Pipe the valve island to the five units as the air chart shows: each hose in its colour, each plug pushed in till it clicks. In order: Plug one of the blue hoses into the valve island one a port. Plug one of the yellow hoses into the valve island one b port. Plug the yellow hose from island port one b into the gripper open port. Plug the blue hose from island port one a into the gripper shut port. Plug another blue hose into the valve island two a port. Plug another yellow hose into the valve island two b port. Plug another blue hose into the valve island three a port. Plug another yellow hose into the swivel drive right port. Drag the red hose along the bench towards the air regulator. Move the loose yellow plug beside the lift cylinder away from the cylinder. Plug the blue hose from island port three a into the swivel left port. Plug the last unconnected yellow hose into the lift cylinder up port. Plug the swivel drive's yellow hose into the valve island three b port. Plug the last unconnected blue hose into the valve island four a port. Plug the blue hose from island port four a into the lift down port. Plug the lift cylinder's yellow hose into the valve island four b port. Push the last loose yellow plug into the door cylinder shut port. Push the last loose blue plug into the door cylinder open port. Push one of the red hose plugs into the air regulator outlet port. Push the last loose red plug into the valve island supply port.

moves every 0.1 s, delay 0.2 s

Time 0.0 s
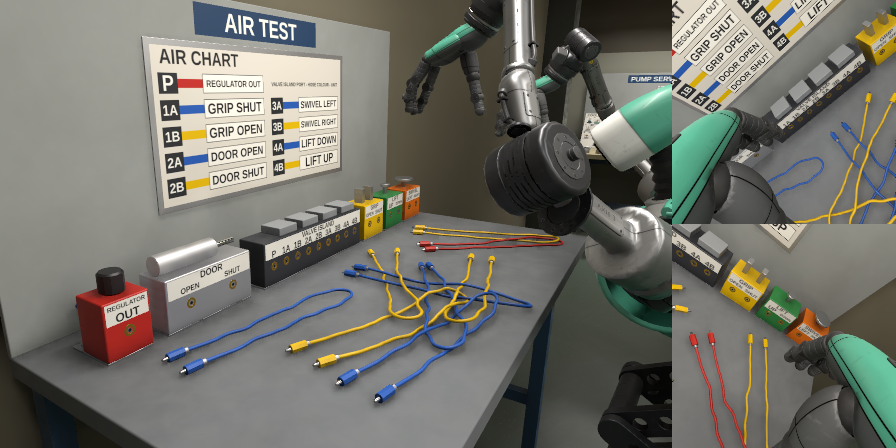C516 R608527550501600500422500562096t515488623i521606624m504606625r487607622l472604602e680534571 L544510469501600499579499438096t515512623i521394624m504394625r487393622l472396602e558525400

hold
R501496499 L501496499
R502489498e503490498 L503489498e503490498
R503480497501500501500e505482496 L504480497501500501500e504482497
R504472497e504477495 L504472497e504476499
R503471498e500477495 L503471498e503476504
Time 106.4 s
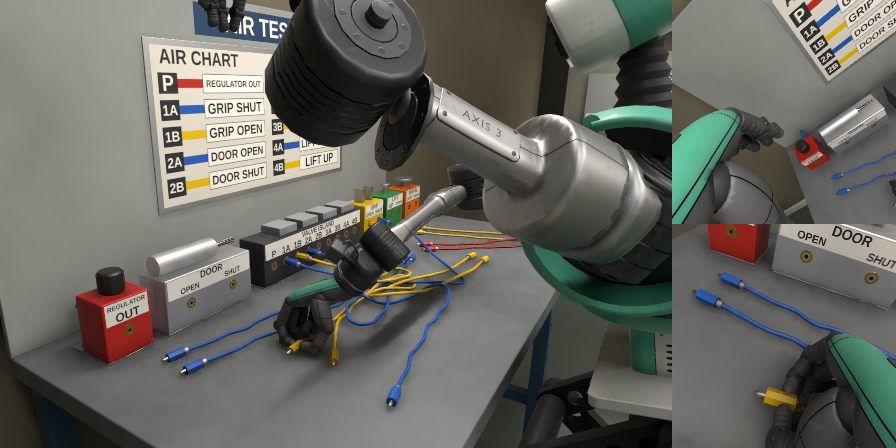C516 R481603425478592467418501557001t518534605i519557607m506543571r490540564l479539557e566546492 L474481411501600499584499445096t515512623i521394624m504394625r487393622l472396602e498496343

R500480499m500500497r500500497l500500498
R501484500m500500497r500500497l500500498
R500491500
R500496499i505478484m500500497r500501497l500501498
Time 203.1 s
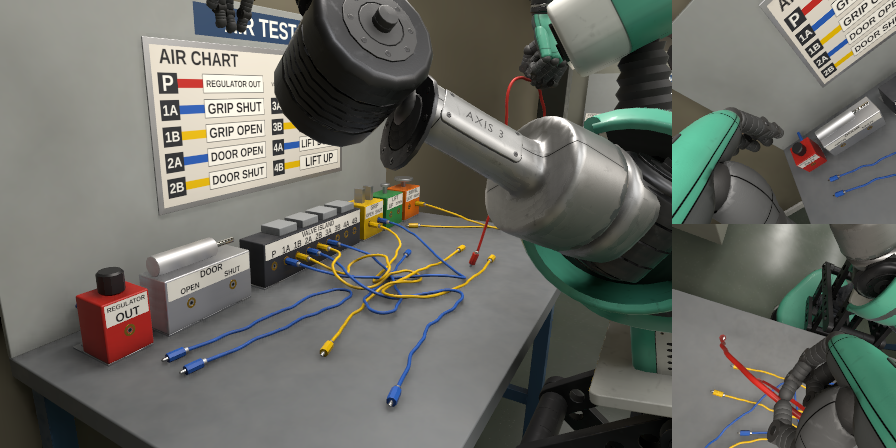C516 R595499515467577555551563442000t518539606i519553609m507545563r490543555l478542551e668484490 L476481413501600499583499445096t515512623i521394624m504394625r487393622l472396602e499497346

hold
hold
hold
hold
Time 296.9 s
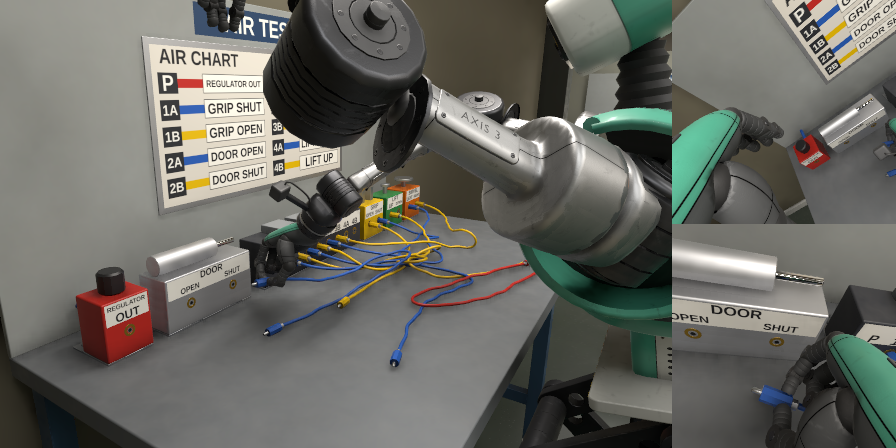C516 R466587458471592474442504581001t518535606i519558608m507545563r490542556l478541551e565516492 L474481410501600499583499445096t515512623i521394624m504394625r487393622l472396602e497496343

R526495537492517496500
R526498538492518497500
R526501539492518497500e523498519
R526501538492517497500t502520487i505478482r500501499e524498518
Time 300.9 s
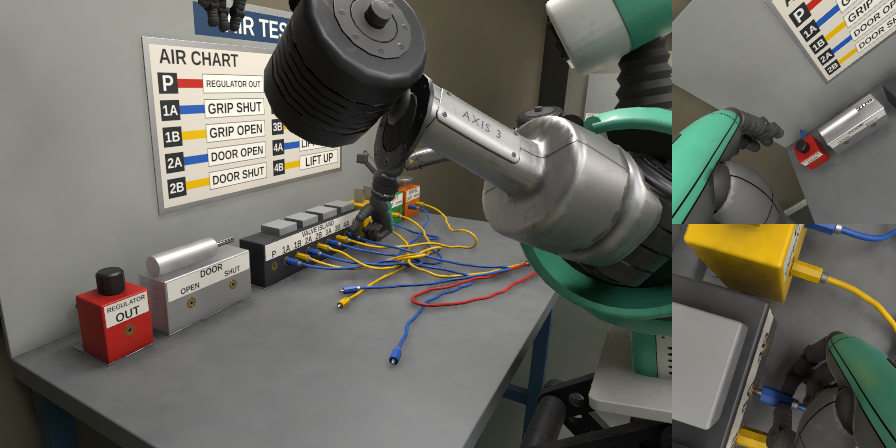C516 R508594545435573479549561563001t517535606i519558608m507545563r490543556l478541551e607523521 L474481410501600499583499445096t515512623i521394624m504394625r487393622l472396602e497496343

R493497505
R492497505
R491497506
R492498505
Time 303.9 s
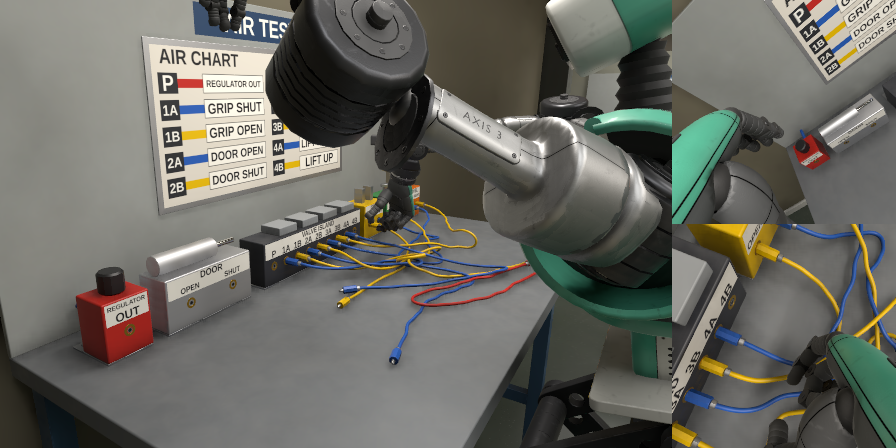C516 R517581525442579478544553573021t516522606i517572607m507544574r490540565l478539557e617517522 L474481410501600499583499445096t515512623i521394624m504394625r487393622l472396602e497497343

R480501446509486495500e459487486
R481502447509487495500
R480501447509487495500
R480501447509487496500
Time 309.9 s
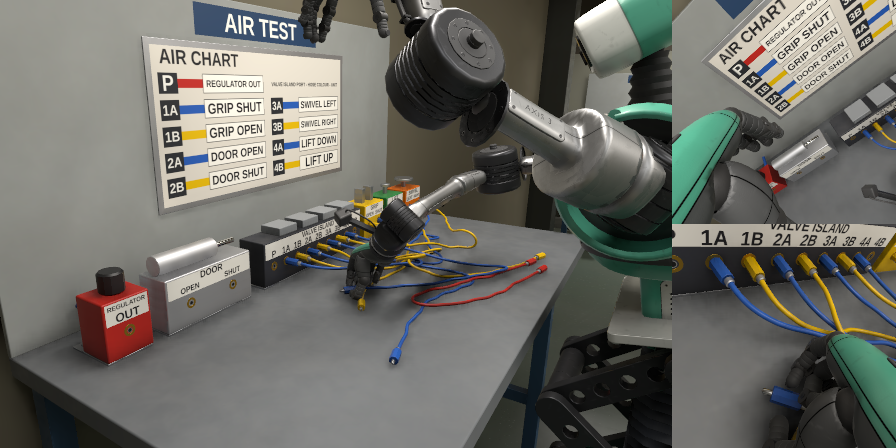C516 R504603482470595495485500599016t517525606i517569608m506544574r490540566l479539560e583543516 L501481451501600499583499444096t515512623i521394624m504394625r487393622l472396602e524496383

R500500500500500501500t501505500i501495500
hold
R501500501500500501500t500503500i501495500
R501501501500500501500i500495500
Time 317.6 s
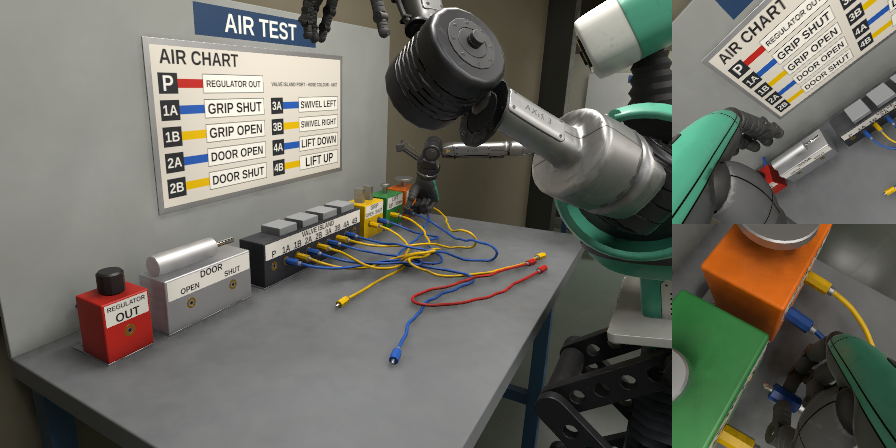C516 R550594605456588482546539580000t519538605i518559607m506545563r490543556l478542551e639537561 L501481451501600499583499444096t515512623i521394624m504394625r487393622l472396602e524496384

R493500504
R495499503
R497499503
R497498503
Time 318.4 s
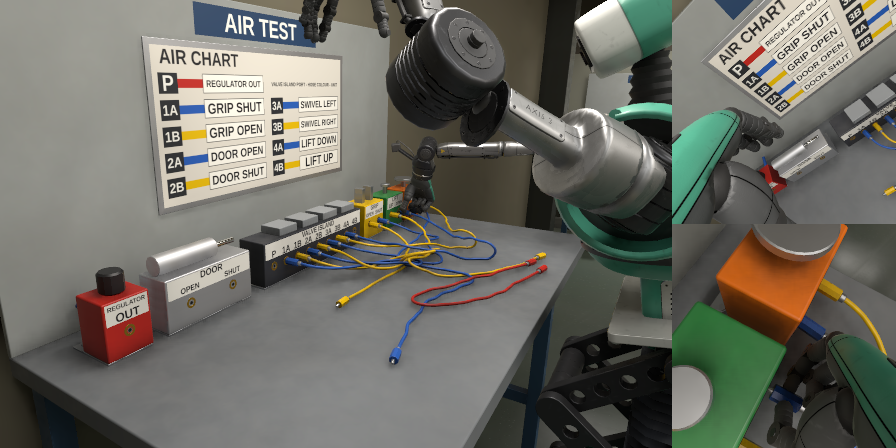C516 R548594608456588482547539579000t518538605i518560607m506545563r490543556l478542551e635537561 L501481451501600499583499444096t515512623i521394624m504394625r487393622l472396602e524496384

R497498500
R495497501
R493497502
R492497503
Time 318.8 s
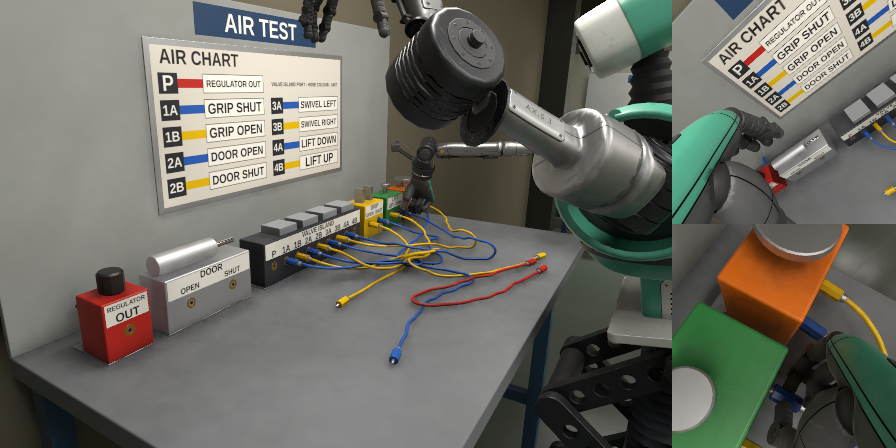C516 R547594608456588482547539579000t518538605i518560607m506545563r490543556l478542551e634537561 L501481451501600499583499444096t515512623i521394624m504394625r487393622l472396602e524496384

R490497503
R489497504
hold
hold
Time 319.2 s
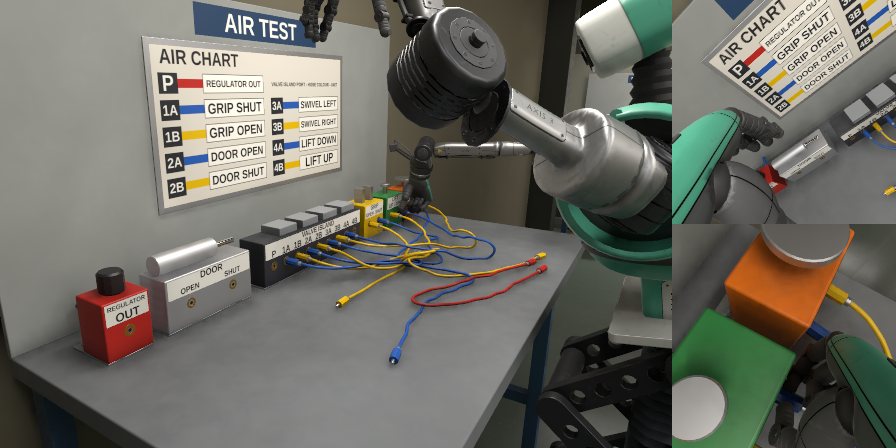C516 R546594609457588482547539579000t517538605i518560607m506545563r490543556l478542551e632537560 L502481451501600499583499444096t515512623i521394624m504394625r487393622l472396602e524496384

Rt505520487i505479487
R493498501
R494498501
R497499499
R501499497
R501499497
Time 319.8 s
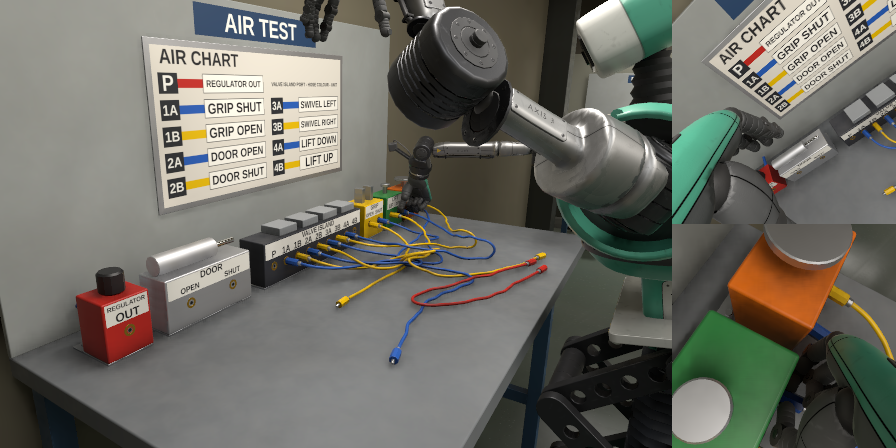C516 R546594609456588482547539579000t516538605i518560607m506545563r490543556l478542551e631537560 L502481450501600499583499444096t515512623i521394624m504394625r487393622l472396602e524496384

hold
hold
Rt502515490i504484490
R499499499500500501500t500506497i501494497
Rt500499500i500500501
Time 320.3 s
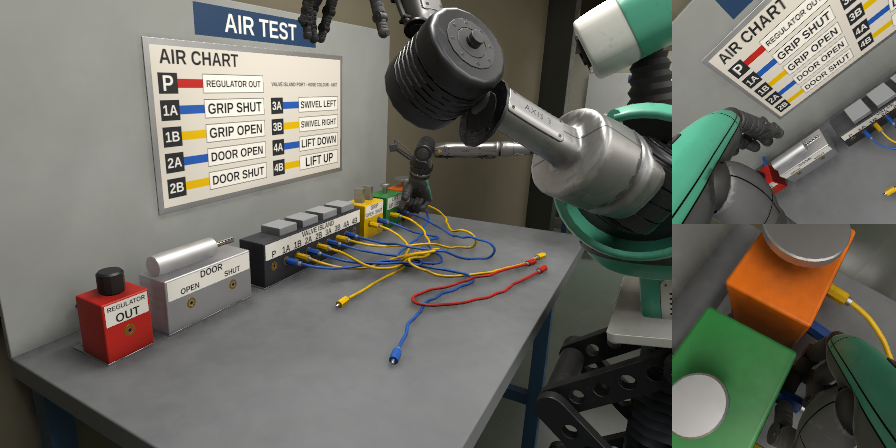C516 R546594609456588482546539579000t518538605i518560607m506545563r490543556l478542551e633537560 L501481451501600499583499444096t515512623i521394624m504394625r487393622l472396602e524496383

R500498499501500501500t500499500i500501500
R503492498t500498500i500501499
R508485497500499499500t500498500i500501499
R518477492t499493500i499504499m500500502r500499501l500499501
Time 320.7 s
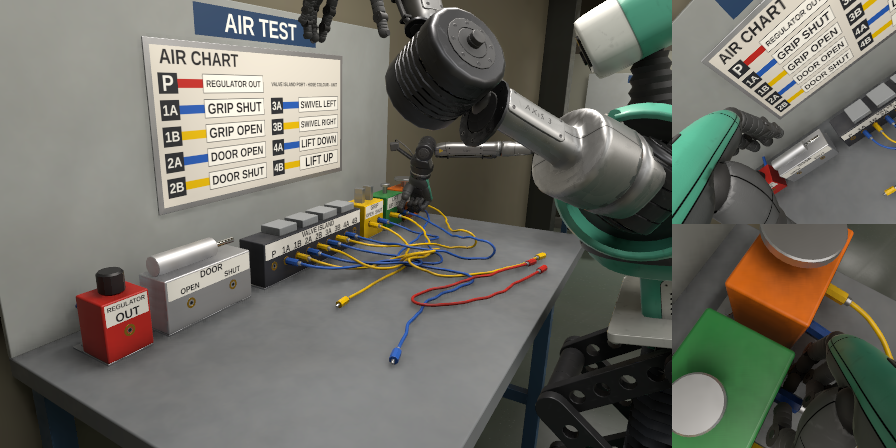C516 R546594609455588483546539580003t518536605i518562608m506545563r490543556l478542551e633537560 L501481451501600499583499444096t515512623i521394624m504394625r487393622l472396602e524496383

R527475484499500499500t499490501i499509500m500499506r500499502l500500503
R535478476500505499500t499490502r500498506l500499504
R537482472501510499500t499493501i499505500m500500506r500499504l501497504
R531490473502514499500i500501500m500500506r500497504l501498505
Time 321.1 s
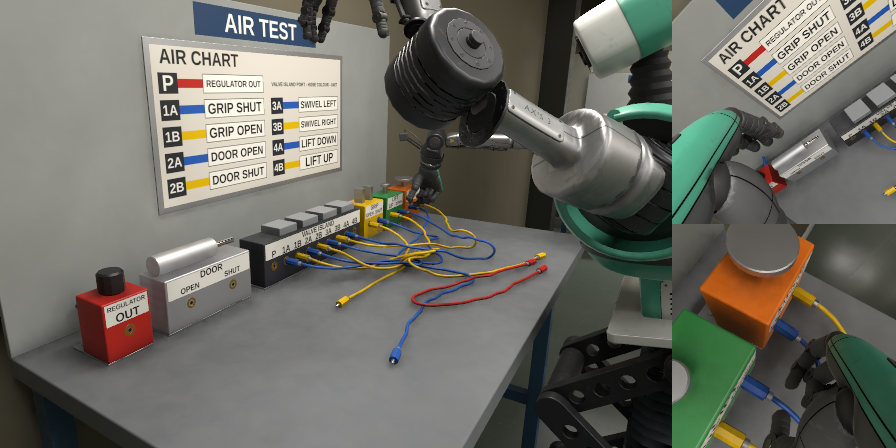C516 R554585604456588483547539579014t517528606i517569607m506544567r490542557l478541553e642534562 L501481451501600499583499444096t515512623i521394624m504394625r487393622l472396602e524496384

R524497475502517498500r500498503
R518501477502519497500r500499503
R516502479502519497500l500500502
R516502479502519497500r500500502
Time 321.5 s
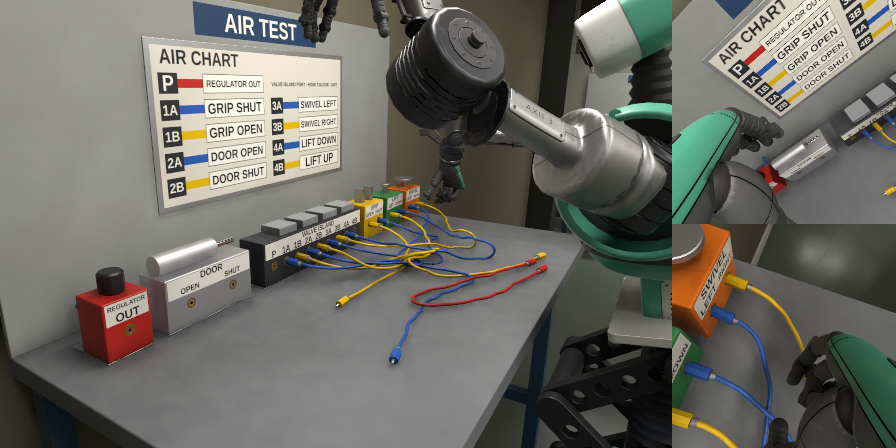C516 R566581593455589496563535569020t516523606i517572607m506544573r490539563l479539558e654533562 L501481451501600499583499444096t515512623i521394624m504394625r487393622l472396602e524496383

R517502479502519497500r500501502
R516502479502519497500
R516503479502519496500
R515503479502520496500
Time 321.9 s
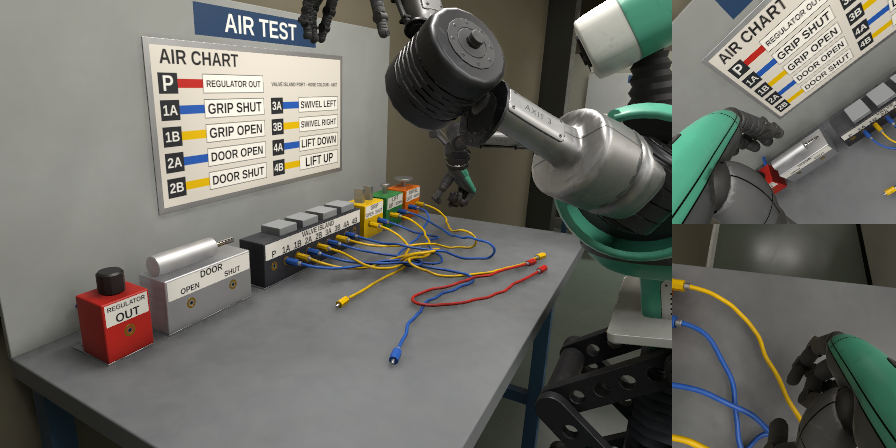C516 R573582585459590511580531551020t516523606i517572607m506544574r490540565l478539560e655533562 L501481451501600499583499444096t515512623i521394624m504394625r487393622l472396602e524496384

R515502479501520496500e494499501
R515502479501519496500e493495501
R515502479501519496500e494493501
R514502480501520496500e491487500
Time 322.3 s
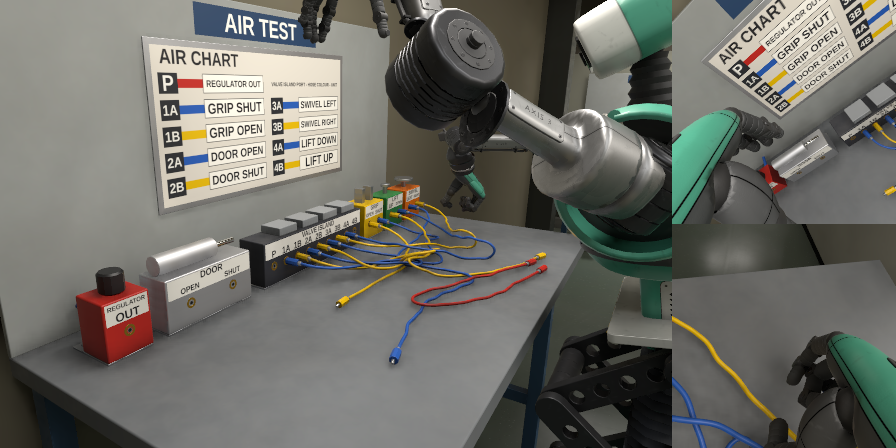C516 R579583577468592524593525528020t516523606i517572607m506544574r490540566l478539560e653534563 L501481451501600499583499444096t515512623i521394624m504394625r487393622l472396602e524497384

R515502480501520496500e492483500
R515501480500519496500e494482500
R516502480500519496500e495487500
R515501481500520496500e493489499
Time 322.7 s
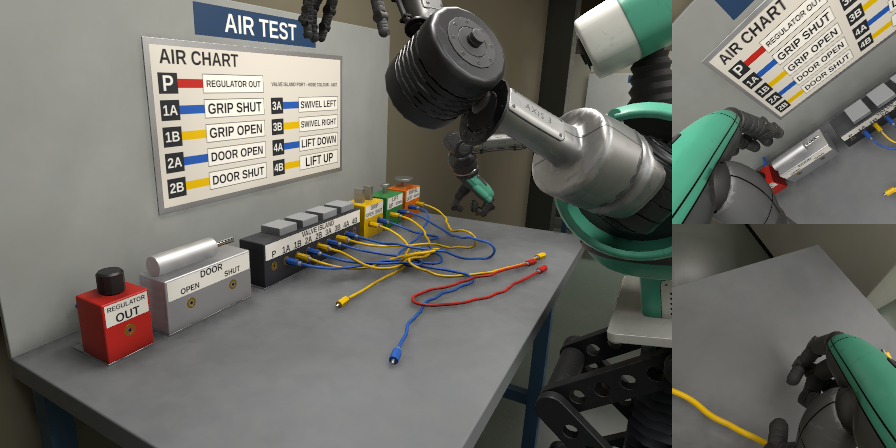C516 R586584569480592533598520502020t516523606i517572607m506544574r490540566l478539560e651529563 L501481451501600499583499444096t515512623i521394624m504394625r487393622l472396602e524496383

R514501481499520495500e496491500
R515501480499519496500e495491499
R515503480499519496500e499495500
R514501481499519496500e499492499
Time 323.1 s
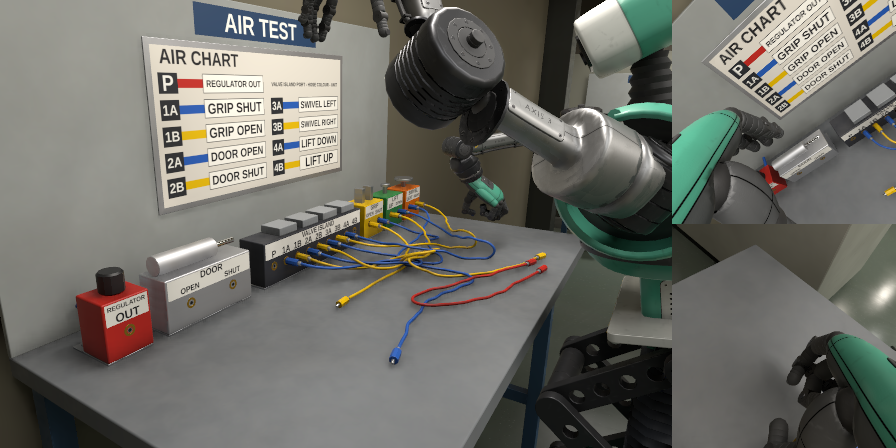C516 R593584561495593536596515475020t516523606i517572607m506544574r490540566l478539560e649524563 L501481451501600499583499444096t515512623i521394624m504394625r487393622l472396602e524496384

R515503481498519496500e500493499
R515501482498519496500e503492499
R515502481498520496500
R515501481498520496500
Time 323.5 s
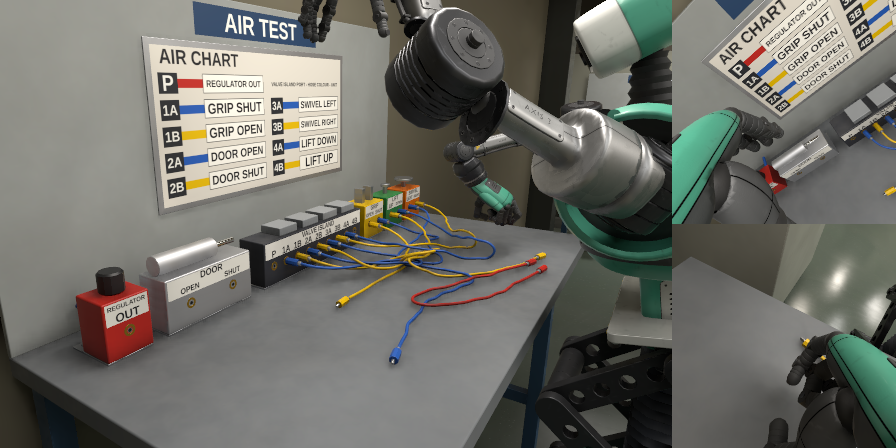C516 R598585554508593535588510453020t516523606i517572607m506544574r490540566l478539560e648521562 L501481451501600499583499444096t515512623i521394624m504394625r487393622l472396602e524496384

R515501482498519497500
R516502482497519497500
R517504480497518497500
R520509476497515498500
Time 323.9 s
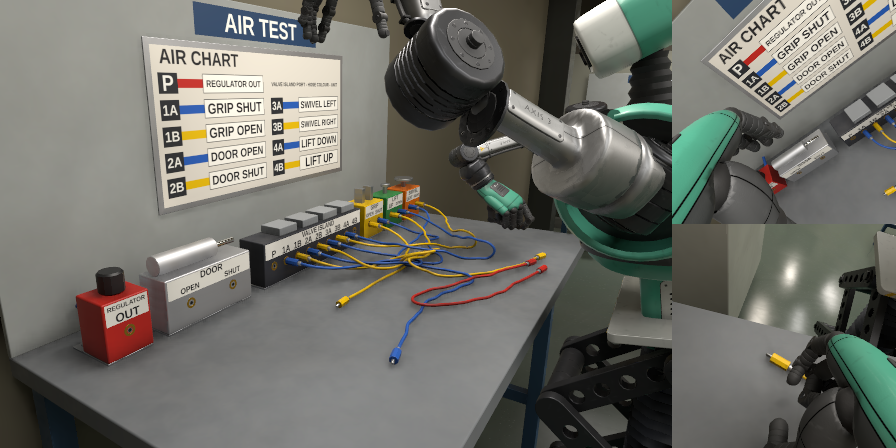C516 R606586545523593528570504428020t516523606i517572607m506544574r490540566l478539560e652521562 L501481451501600499583499444096t515512623i521394624m504394625r487393622l472396602e524496384

R523514473498511499500
R520515477499507499500
R515513483
R508507491
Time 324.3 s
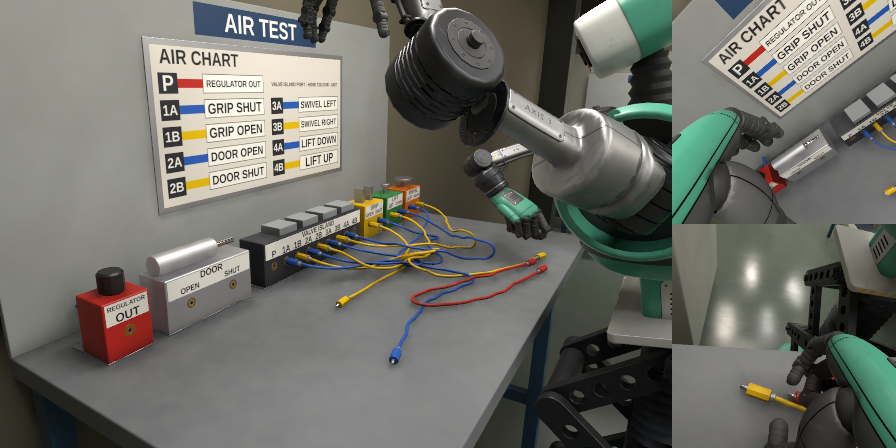C516 R613589536530593521555501417020t516523606i517572607m506544574r490540566l478539560e659525562 L501481451501600499583499444096t515512623i521394624m504394625r487393622l472396602e524496384

hold
hold
hold
R504506504t501505500i500495500
R508513507
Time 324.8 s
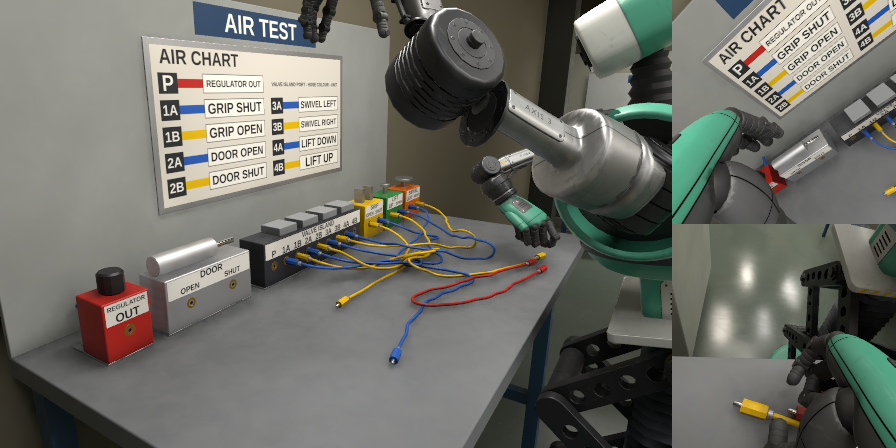C516 R617592532531593520553500415020t516523606i517572607m506544574r490540566l478539560e662526562 L501481451501600499583499444096t515512623i521394624m504394625r487393622l472396602e524496384

R509519508t500501500i500500501
R507520506500500501500t500505498i501495498m500500499r500500499l501500499
R504518503t500499500i500499500m500500501r500500501l501500500e500501500
R501512501t500501499i500496499m500500501r499500500
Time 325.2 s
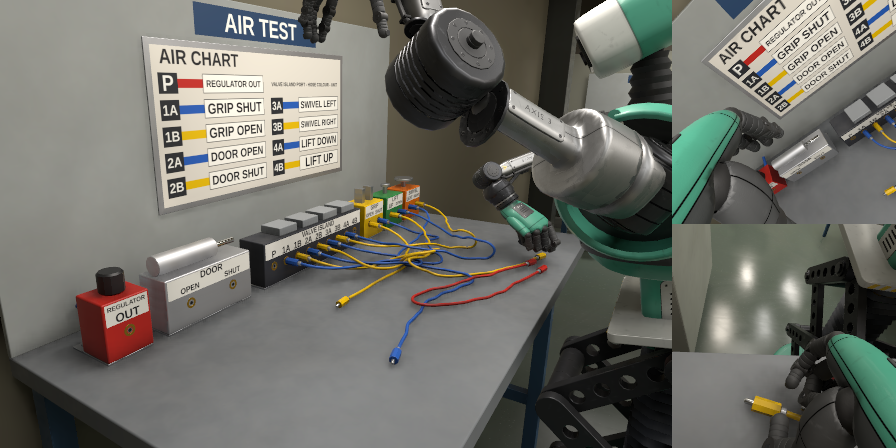C516 R620597534531593519553500415014t517527606i517568608m506544574r490540566l478539560e664528561 L501481451501600499583499444096t515512623i521394624m504394625r487393622l472396602e524496384

R499506500t501509497i502490496m500500498r500501498l500500498
Rt500500501i500501501m499500500r500500501l499500500
Rm500500501l500500501
R500503501
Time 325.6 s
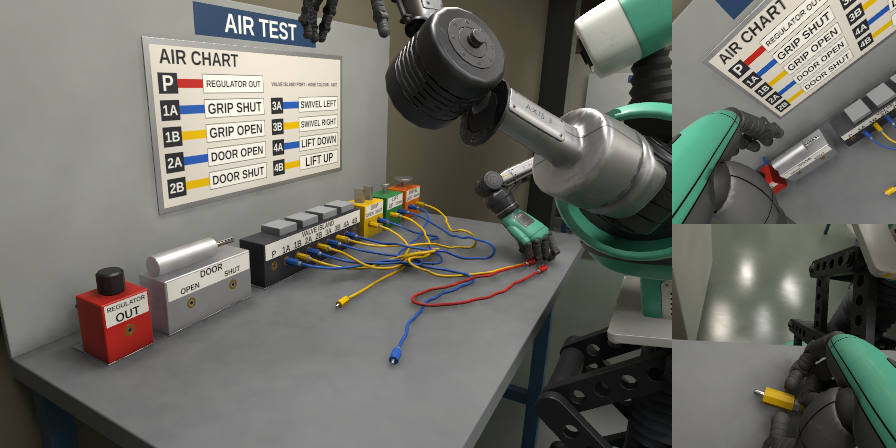C516 R621602534530593519553500415009t517529605i518563606m506544574r490540565l479539559e664528561 L501481451501600499583499444096t515512623i521394624m504394625r487393622l472396602e524496383

Rt500501500i500498500
R500502500501501499500t500505500i500495500
R500501500
R500500501502500498500t500504500i500495500
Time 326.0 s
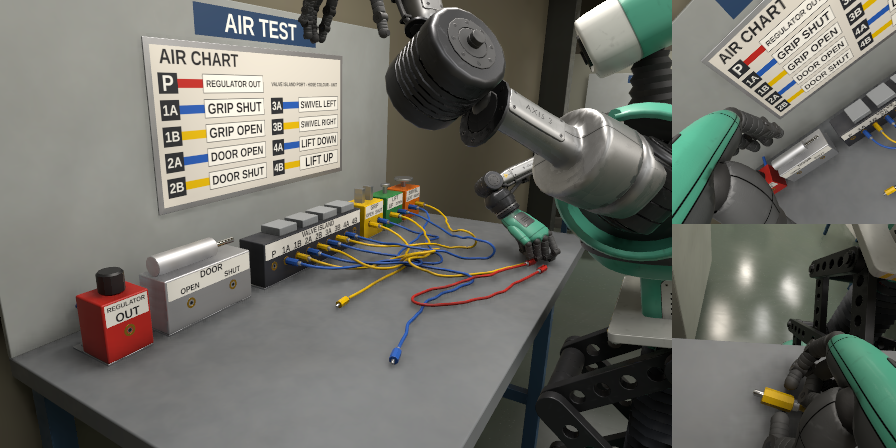C516 R621602534530594518553500415012t517528607i518566608m506543575r490540565l479539560e664528561 L501481451501600499583499444096t515512623i521394624m504394625r487393622l472396602e524496383

R500501501502500498500i500495500
R500501500i500495500
Rt501500499i501497499l500500499
R500501500501500499500t501510494i502489493m500500497r500501498l500500498
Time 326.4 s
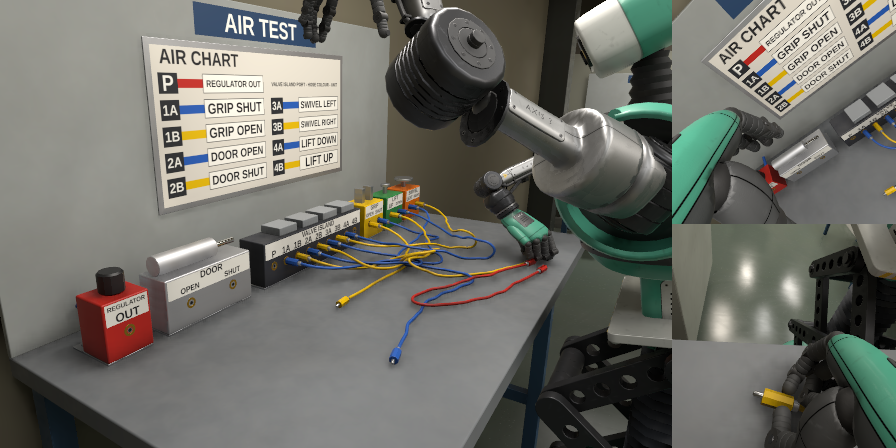C516 R621602534531593519553500415003t517534607i518560608m506543575r490540566l479539560e664528561 L501481451501600499583499444096t515512623i521394624m504394625r487393622l472396602e524496383

Rt502519488i504482486r500500497l501500497
R500501500501500498500t503522486i505479484m500500497r500500497
Rm500500497r500500497l501501497
R500496501t503524484i505477483m500500497r500500497
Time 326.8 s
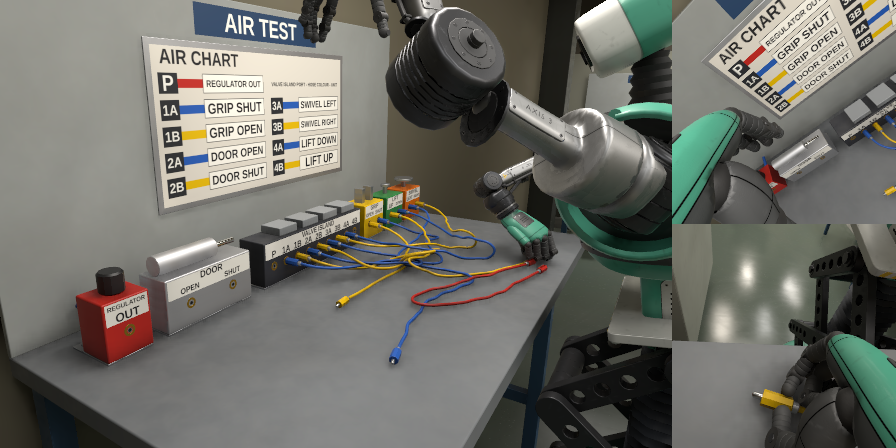C516 R621602534531593520553500415002t518534606i518558608m506544572r490540564l479539558e663528562 L501481451501600499583499444096t515512623i521394624m504394625r487393622l472396602e524496383

R501490501m500500497r500500497l500500498
R501481500t502523485i505478484m500500497r500500497l500500498
R500475499t501519488i504481487m500500497l500500498
R500475500t501515491i503485490m500500497r500501497l500501498
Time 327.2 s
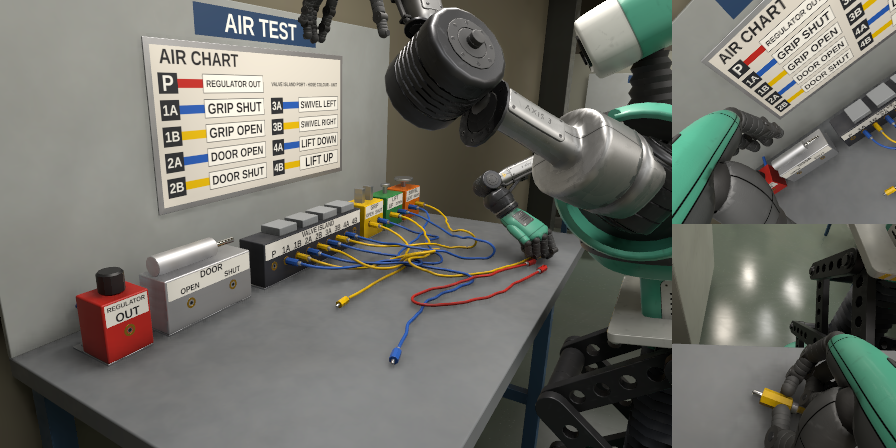C516 R621600535533592520553500415002t518534607i519558608m506544569r490540561l479540555e663528561 L501481451501600499583499444096t515512623i521394624m504394625r487393622l472396602e524496383

R500480500t500511494i502488493m500500497l500501498
R500488500m500500497r500501498l500501498
Rm500501498r500501498l500501498
hold
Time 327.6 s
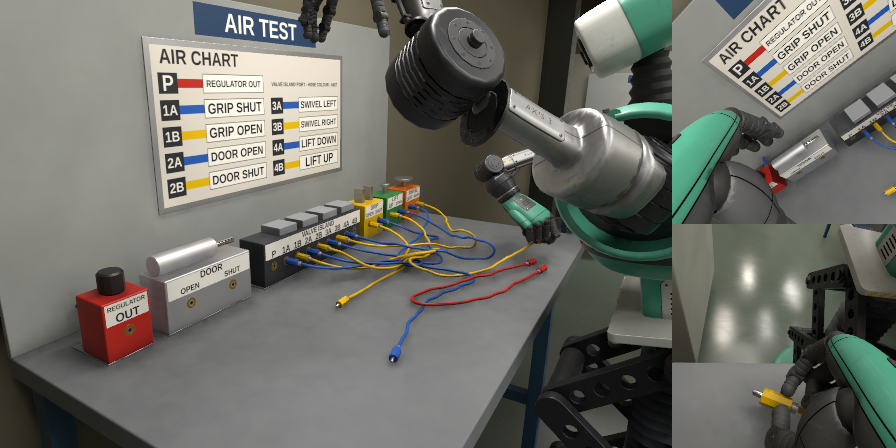C516 R621591535533592520553500415002t518534607i518558608m507544565r490541558l478541552e666526561 L501481451501600499583499444096t515512623i521394624m504394625r487393622l472396602e524496383

Rm500501499r500501499
hold
hold
hold
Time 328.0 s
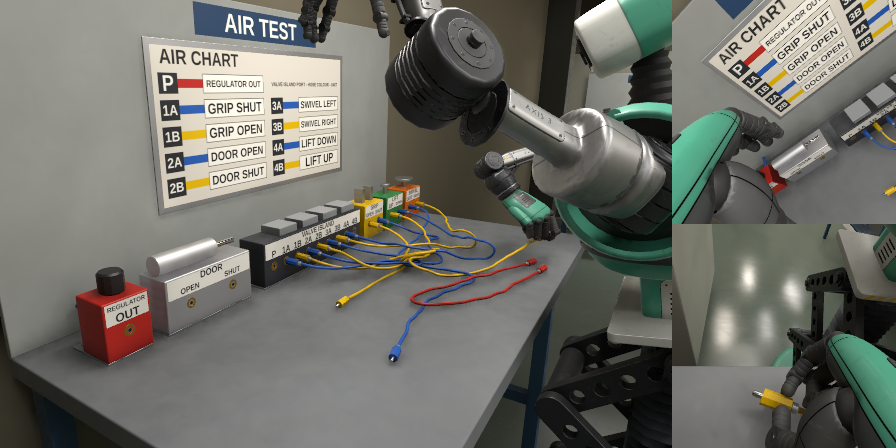C516 R621590535533592520553500415003t518534607i518558608m507545563r490542556l478542551e666526561 L501481451501600499583499444096t515512623i521394624m504394625r487393622l472396602e524496383

hold
hold
hold
hold
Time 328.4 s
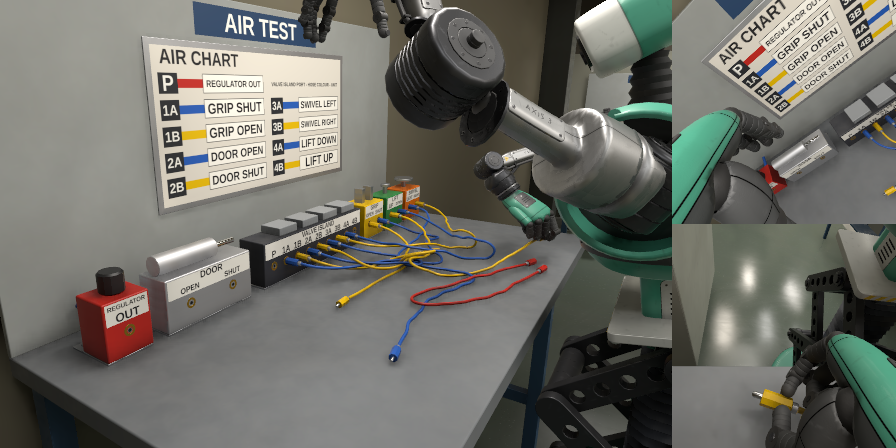C516 R621590535533592520553500415003t517534607i518558608m507545562r490542556l478542551e666526561 L501481451501600499583499444096t515512623i521394624m504394625r487393622l472396602e524496383

R495507503500497500500
R489514505500494501500
R486520506500493501500
R487522506499494501500t502513493i503487492r499501500
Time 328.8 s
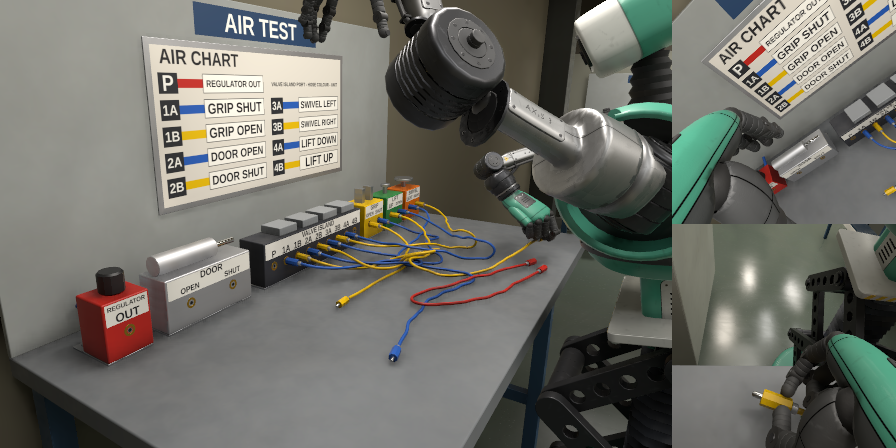C516 R621590535533592520553500415003t517534607i518558608m507545562r490542556l478542551e665526561 L501481451501600499583499444096t515512623i521394624m504394625r487393622l472396602e524496383

R492520504t501512494i502488493e485500502
R497515501500498501500t502514492i503486491
R500508500t501513493i503487492
Rt501512493i502488493
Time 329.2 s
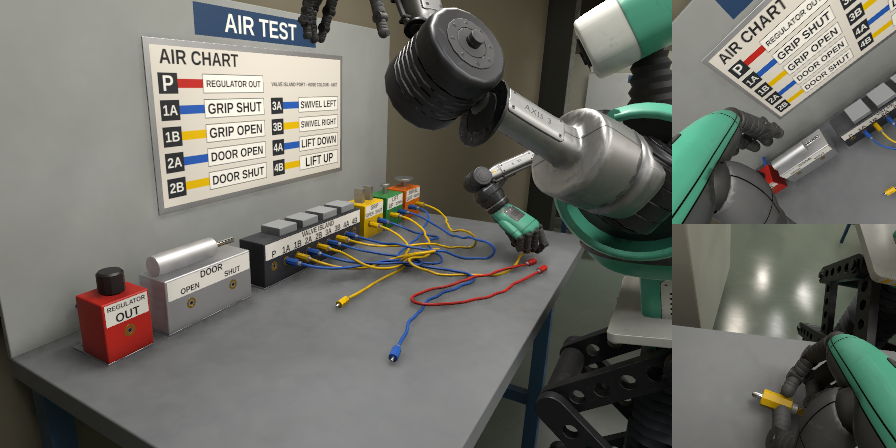C516 R615599537531593522561499420003t517534607i518558608m507545562r490543556l478542551e657527562 L501481451501600499583499444096t515512623i521394624m504394625r487393622l472396602e524497384

hold
hold
Rt501509495i502491495
Rt500503498i500497498
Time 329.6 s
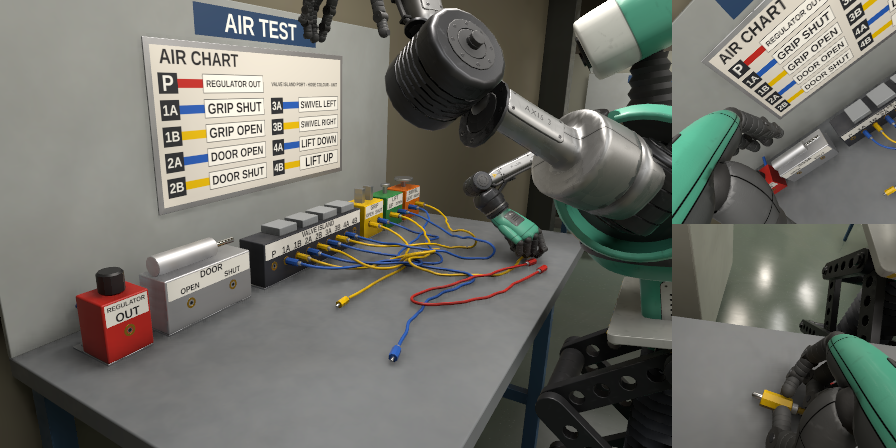C516 R615601537529593523561500421003t517534607i518558608m507545562r490543556l478542551e656527562 L501481451501600499583499444096t515512623i521394624m504394625r487393622l472396602e524497384

Rt500499500i500501500
Rt500498500
Rt500497500i500502500
Rt500497500i499503500
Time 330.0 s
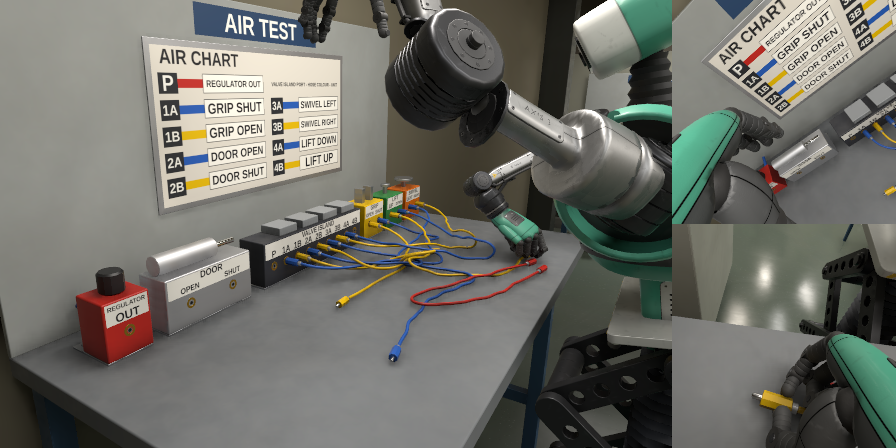C516 R615601537529593523561500421003t517533606i518558609m507545562r490543556l478542551e656527562 L501481451501600499583499444096t515512623i521394624m504394625r487393622l472396602e524497384

Rt500495500i499507499m500499502r500499501l500499501
Ri499507499m500499506r500499502
R500500500t500498500m500499508r500498506l500499504
Rm500499507r500499504l501498505
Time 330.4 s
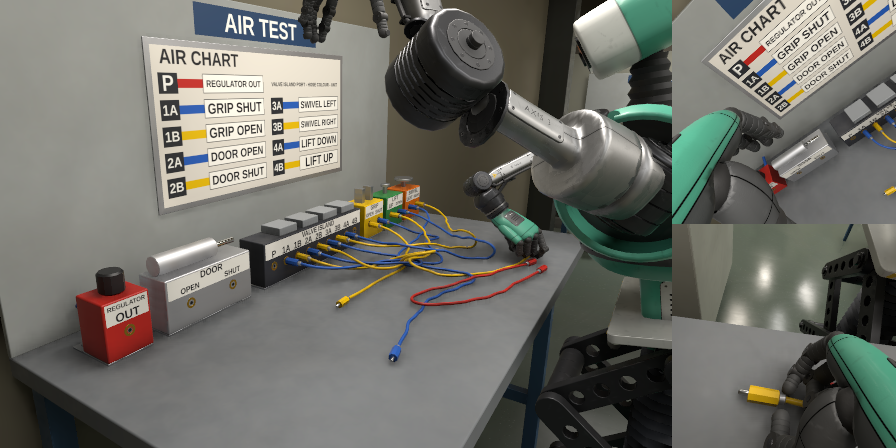C516 R615601537529593523561500421008t517530607i518561609m507545562r490543556l478542551e656527562 L501481451501600499583499444096t515512623i521394624m504394625r487393622l472396602e524497384

Rm500500506l501499506
R500501500r501498503
R500502500r501498503l501500503
R500503500i500499500r500499503
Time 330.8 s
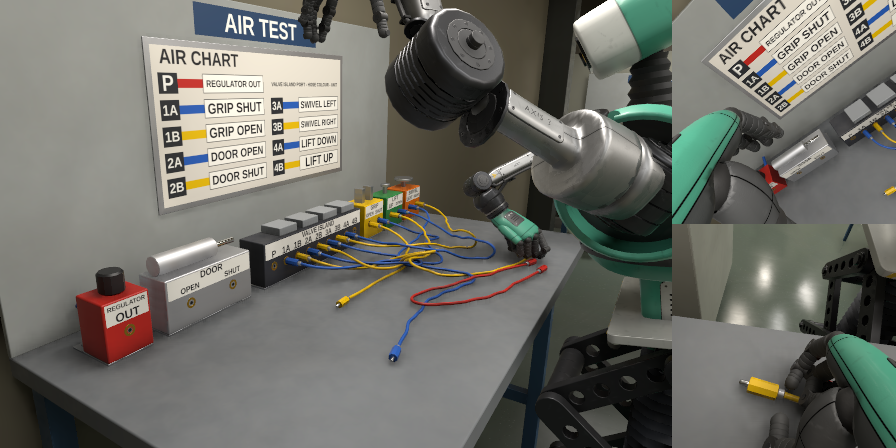C516 R615602537529593523561500421013t517527607i517567608m507543572r490541561l478539556e656527562 L501481451501600499583499444096t515512623i521394624m504394625r487393622l472396602e524497384

R500503500
R500502500r500501501l500500501
Rm500500501r500501501
Rr500501502
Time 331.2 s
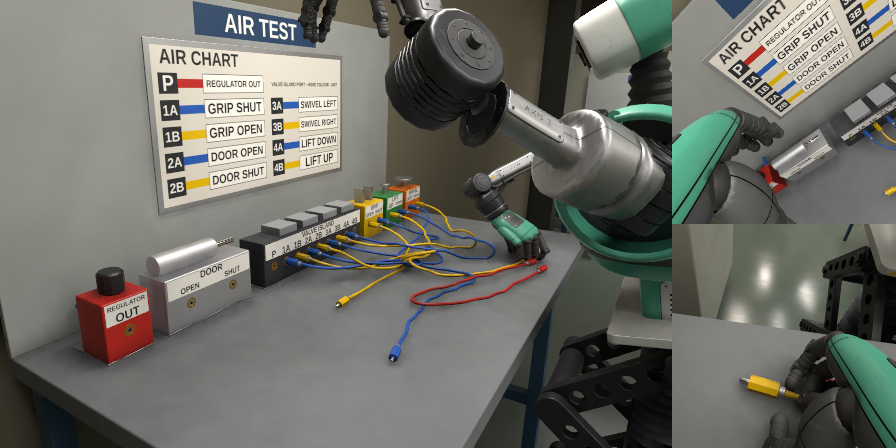C516 R615603537529593523561500421013t517527607i517567608m507544574r490539564l479539559e656527563 L501481451501600499583499444096t515512623i521394624m504394625r487393622l472396602e524497384

hold
Rm499500500r500501502
hold
R502500500
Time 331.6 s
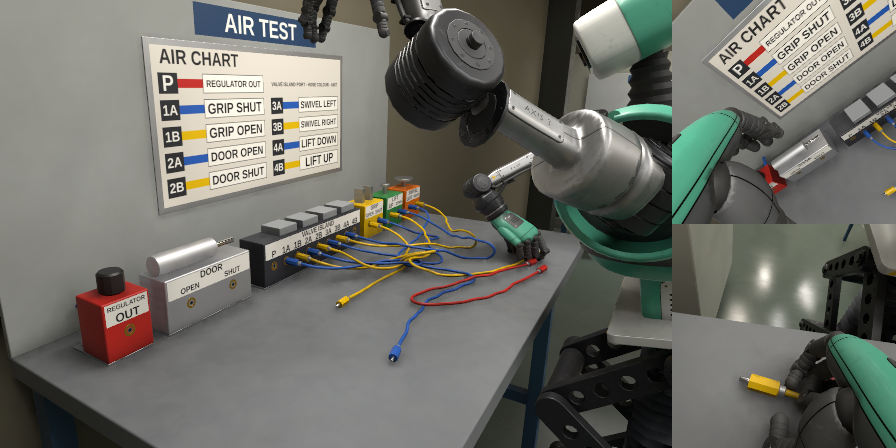C516 R615603537529593523561500421013t517527607i517566608m506544574r490540566l479539560e656527563 L501481451501600499583499444096t515512623i521394624m504394625r487393622l472396602e524497384

R504499501
R507498502
R509499503m501500500r500500499
R509500503500499500500
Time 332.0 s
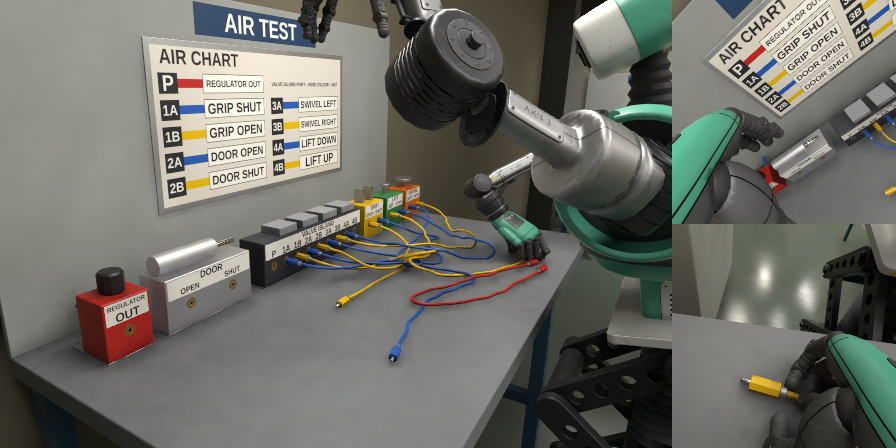C516 R616603538529593523561500421013t517527607i517566608m506543574r490541567l479539560e656527562 L501481451501600499583499444096t515512623i521394624m504394625r487393622l472396602e524497384

R507501503
hold
hold
R501500500
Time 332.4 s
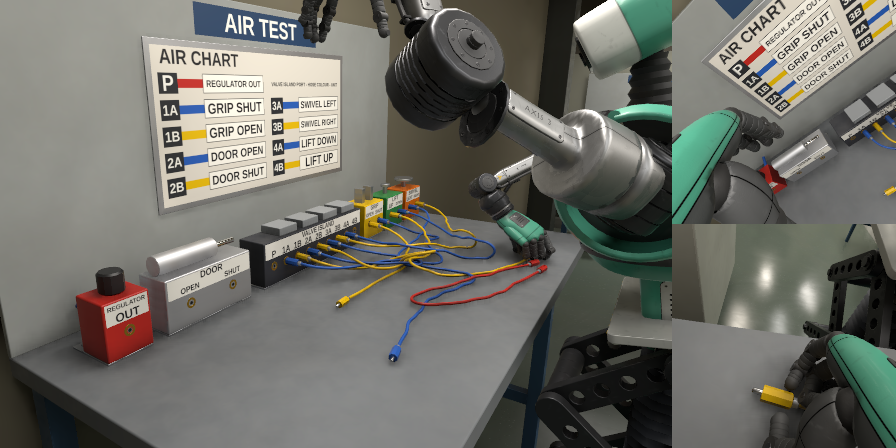C516 R619603539529593523562500421013t517527607i517566608m507543574r490541566l479539560e660528562 L501481451501600499583499444096t515512623i521394624m504394625r487393622l472396602e524497384

hold
hold
hold
hold
hold
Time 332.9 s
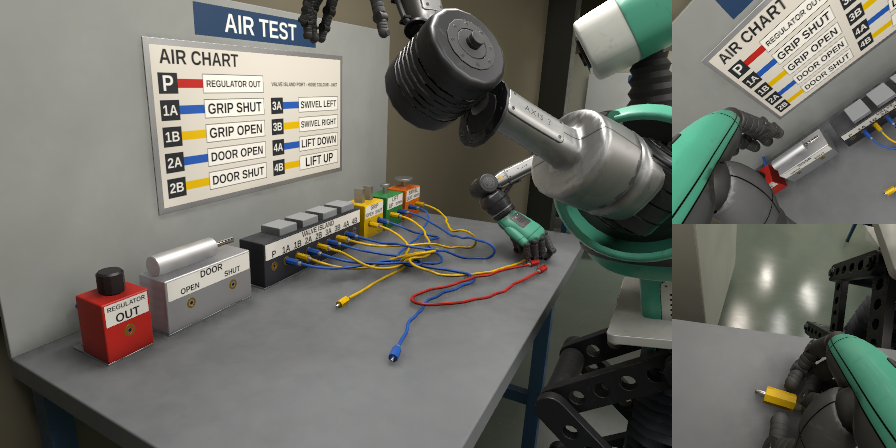C516 R620603539529593523562500422013t517527606i517566608m507543574r490541566l479539560e661528562 L501481451501600499583499444096t515512623i521394624m504394625r487393622l472396602e524497384

hold
R500500500501500499500t501505500i501495500
Rt500505500
Ri500495500
Rt500502500i500495500
R501500500500500499500i500495500
R501500500501500499500t500502500i501495500
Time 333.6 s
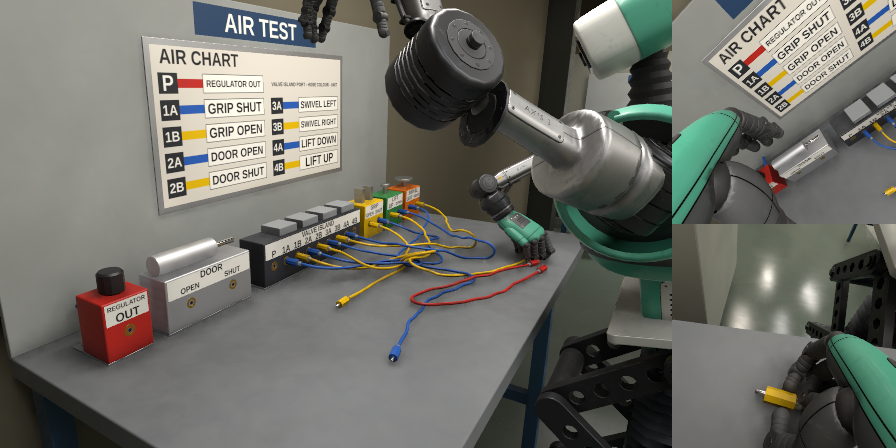C516 R620603539530592524562500422007t518531607i518562608m507543574r490541566l479539560e660528562 L501481451501600499583499444096t515512623i521394624m504394625r487393622l472396602e524497384

Rt500502498i501496498
Rt501512493i502489492m500500497r500500498l500500498
R500495500t503521487i504482486r500500497l501500497
R500488500t503522486i505480485m500500497
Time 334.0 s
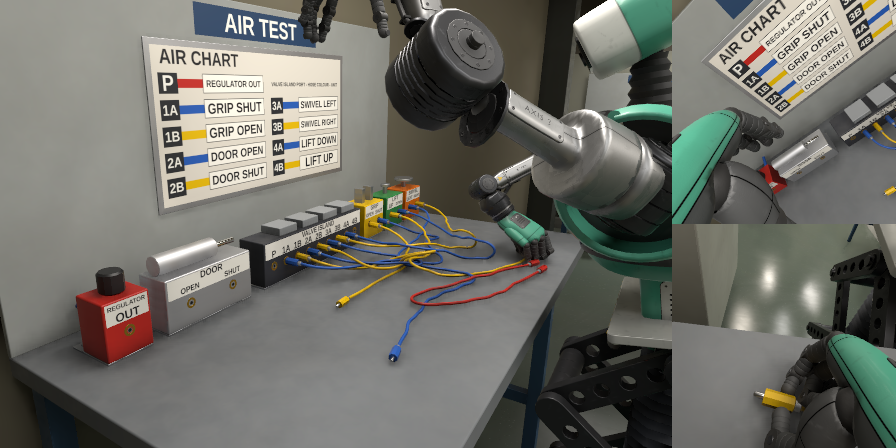C516 R620603539531592525562500422003t517532607i519558608m507543574r490541566l479539560e660528562 L501481451501600499583499444096t515512623i521394624m504394625r487393622l472396602e524497384

R500480500t503523486i505479487m500500497r500500497l501501497
R500475500t502519490i504482490m500500497r500500497
R500476499t501515492i503486492m500500497l500500498
R500480500t501513493i502488493m500500497r500500497l500500498
